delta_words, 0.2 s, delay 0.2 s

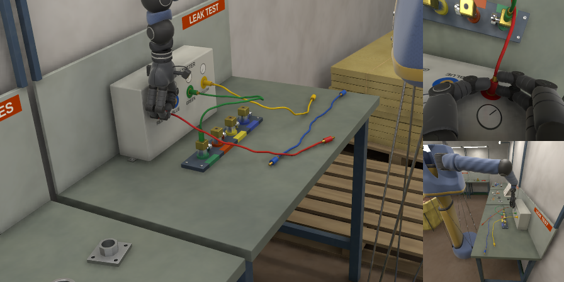R -189 721 1670, -5 100 4, -36 1 -93, 8, tips 0 -16 157, 15 15 159, -15 14 160. Base. Camera 852, -3 44 90, 100 7 0

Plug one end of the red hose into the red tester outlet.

R right 3 down 1 near 1 tipaway 0 close 8t500511494i500491496m500490495 B501500500
